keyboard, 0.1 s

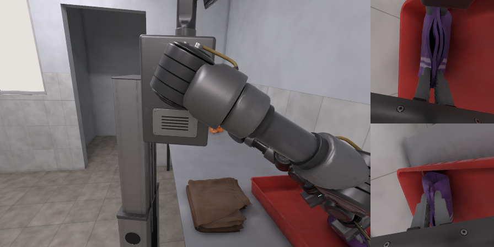R 639 541 468, 66 75 10, -74 66 -11, 9. L 623 540 578, 65 73 -21, -74 67 5, 9. Base. Camera 638, 1 30 95, 100 -4 0

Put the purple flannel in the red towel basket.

R> f1 x5 L> a1 x5
